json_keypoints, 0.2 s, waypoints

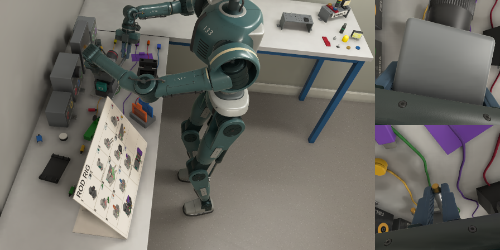R 424 -282 51, 16 42 -90, -94 35 0, 13. L 517 -107 102, -15 -43 -89, -94 33 0, 82. Base. Camera 401 1108 1226, -15 -62 -77, -99 12 10
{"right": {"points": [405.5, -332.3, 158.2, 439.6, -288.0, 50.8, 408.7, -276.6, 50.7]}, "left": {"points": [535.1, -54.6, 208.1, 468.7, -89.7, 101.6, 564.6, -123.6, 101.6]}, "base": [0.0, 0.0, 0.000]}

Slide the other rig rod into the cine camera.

{"right": {"points": [404.2, -334.3, 157.4, 432.5, -285.8, 50.8, 413.7, -279.0, 50.8]}, "left": {"points": [532.8, -58.9, 203.1, 473.2, -94.9, 95.7, 557.0, -124.0, 95.6]}}
